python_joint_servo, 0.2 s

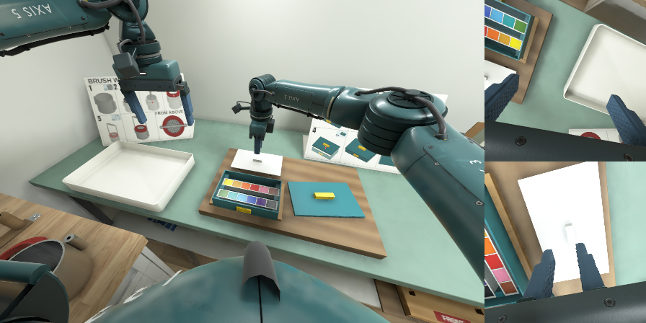R joints 95 2 -102 50 -78 85 -33, 577 -16 115, -1 -1 -100, 98 -18 0, 27. L joints 122 45 -103 96 -66 98 -130, 454 220 287, 0 0 -100, 0 100 0, 110. Torso joints 407. Base. Camera 112 6 480, 73 6 -68, 8 -100 0
right.servo_j([1.666, 0.032, -1.780, 0.871, -1.365, 1.486, -0.574])
right.gripper.move(0.027)
left.servo_j([2.138, 0.782, -1.794, 1.668, -1.159, 1.716, -2.271])
left.gripper.move(0.110)
torso.move(0.407)
base.move(0.000, 0.000, 0.000)

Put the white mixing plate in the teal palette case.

right.servo_j([1.657, -0.001, -1.780, 0.784, -1.370, 1.491, -0.627])
